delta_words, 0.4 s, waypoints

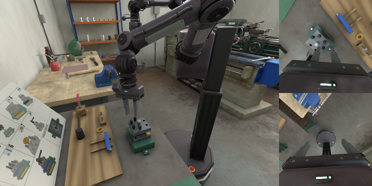R -31 123 1052, 0 100 0, 34 0 94, 110. L -45 345 474, 5 99 -12, -89 10 44, 34. Base. Camera 481, -2 47 88, 100 3 0

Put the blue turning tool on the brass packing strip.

R away 1 L left 29 up 1 near 31 tipaway 3 cw 41 tipright 3 B500500500
